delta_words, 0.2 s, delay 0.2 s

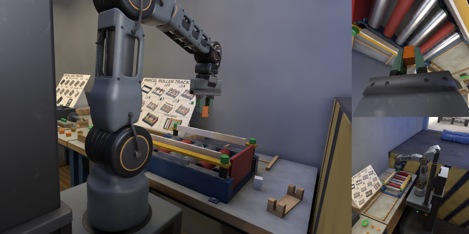R 102 87 704, 1 100 -1, -97 1 -24, 21. Base. Camera 299, 1 17 99, 100 -6 0

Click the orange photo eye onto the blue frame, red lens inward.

R left 65 down 1 away 106 ccw 19 close 21 B500500500
